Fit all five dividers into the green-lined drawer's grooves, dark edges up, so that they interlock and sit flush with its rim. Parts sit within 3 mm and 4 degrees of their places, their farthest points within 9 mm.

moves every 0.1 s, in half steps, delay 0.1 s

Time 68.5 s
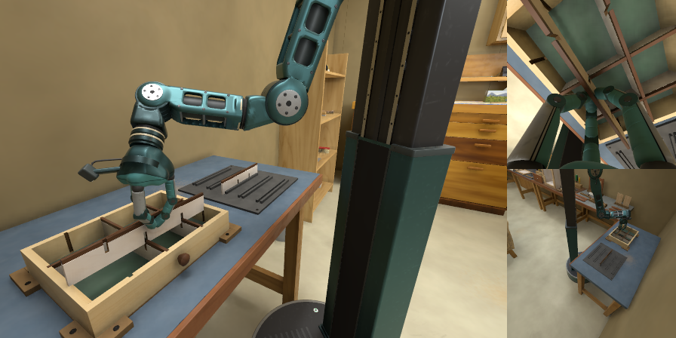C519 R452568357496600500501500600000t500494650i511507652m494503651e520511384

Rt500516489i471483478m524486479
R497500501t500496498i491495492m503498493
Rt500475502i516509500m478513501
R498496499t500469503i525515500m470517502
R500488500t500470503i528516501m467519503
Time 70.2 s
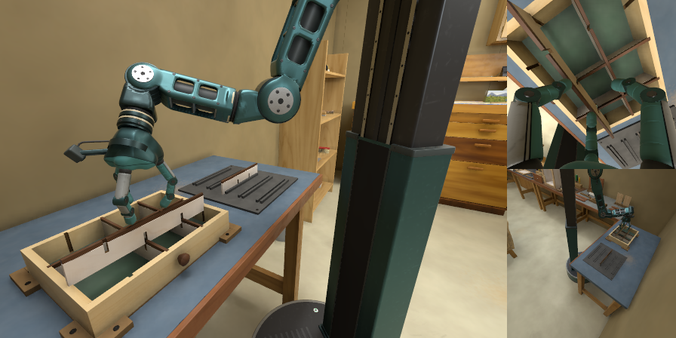C519 R446561360491599505501495600070t500457653i538522652m463522653e516510384

R502518501
R502520501
R502524501
R500526500
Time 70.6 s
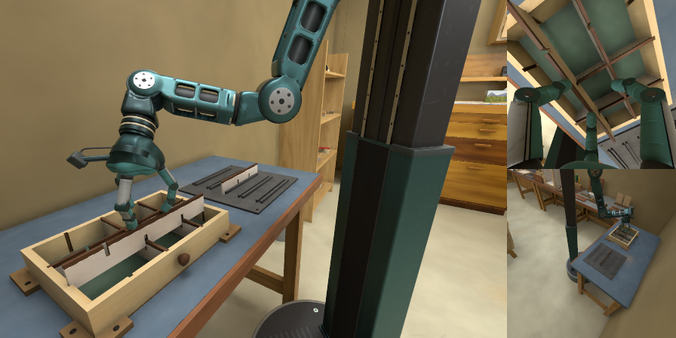C519 R446565360491600505501495600069t500457653i538522652m463521652e516510384

R500526500
R500524500
R500524500
R500526500
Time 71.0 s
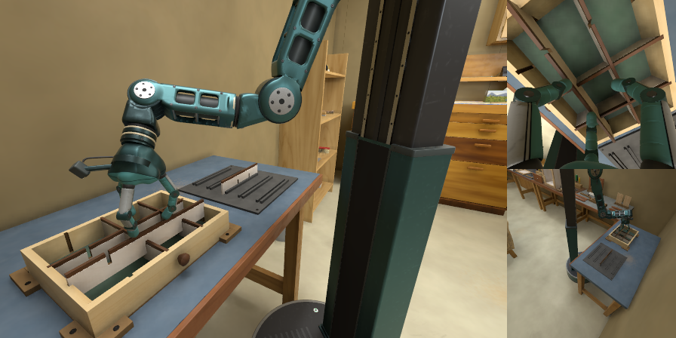C519 R446568360491600505501495600069t500457653i538522652m463521652e516510384

R500526500
R500522500
R500520500m499501500
R500518500
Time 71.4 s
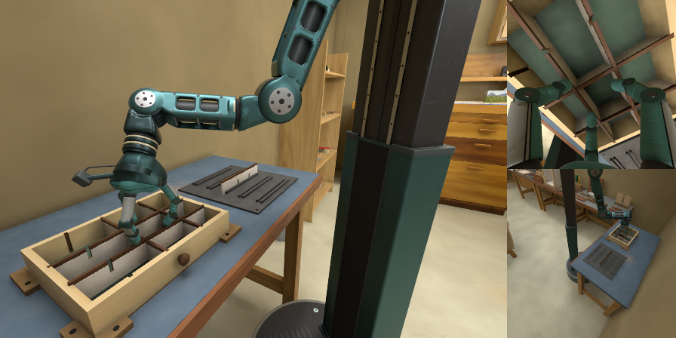C519 R446572360492600505501495600069t500457653i538522652m463521652e516510384

R499516502
R499516502
Rm499501502
Rt500501500
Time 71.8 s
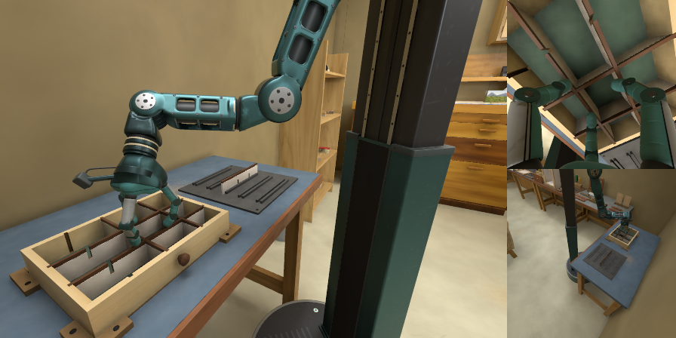C519 R446572360492600504501496600069t500457652i538522652m463521651e515510384

hold
R500512500
R499496502
R501476507500502504500
